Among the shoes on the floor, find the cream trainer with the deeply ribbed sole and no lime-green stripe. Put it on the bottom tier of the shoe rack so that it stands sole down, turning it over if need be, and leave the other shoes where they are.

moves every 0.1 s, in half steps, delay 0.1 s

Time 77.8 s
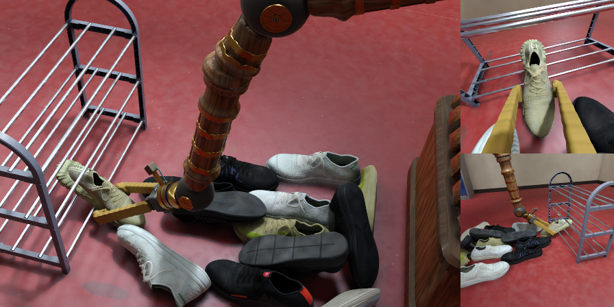C545 R425807500425558533541500591090

R499498498501500502490
R499498498501500502490
R500500500498500501490
R498498501498500501490
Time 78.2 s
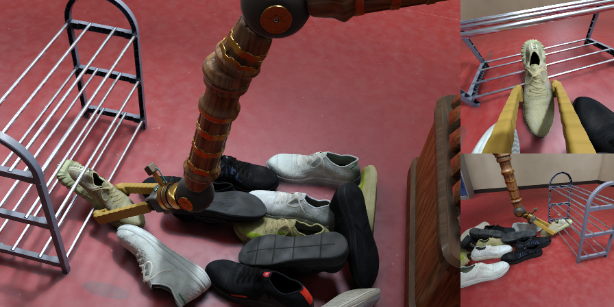C545 R425807500425557534541499591086

hold
hold
hold
R499488498495490487500
R498476497488482477500
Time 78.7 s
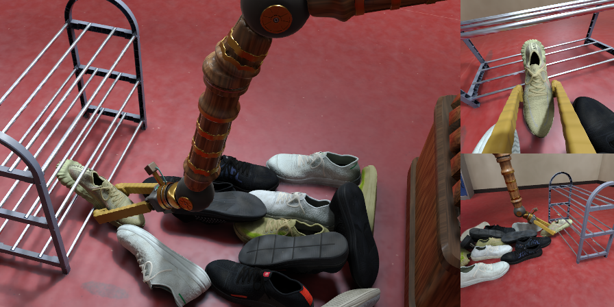C545 R425807500425557533541500591085

R491468501486480469500
R483468503488480468500
R467472510493480469500
R448480514496484474500
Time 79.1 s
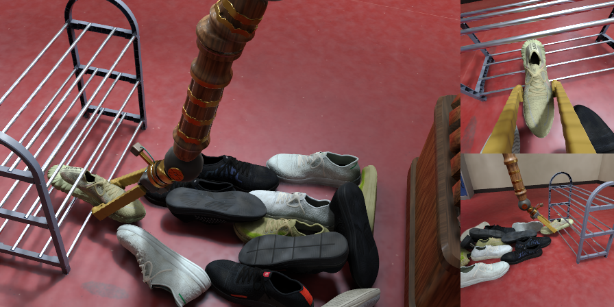C545 R423802500434573519528501596085

R439488518497488483500
R439494518498492492500
R452504512499496494500
R467512508500500496500
